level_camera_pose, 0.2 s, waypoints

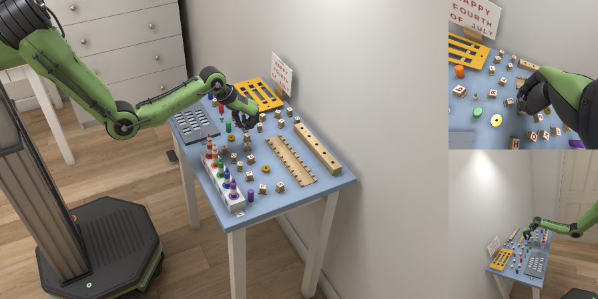R 31 842 1005, -5 100 5, 100 5 5, 5, tips 16 35 124, 24 55 125, 6 55 125, -10 40 60. Base. Camera 927, -3 69 73, 100 4 0
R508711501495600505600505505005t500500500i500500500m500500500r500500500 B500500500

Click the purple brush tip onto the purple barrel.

R506707487496600506599505484000t501514495i498493497m500493497r500500499
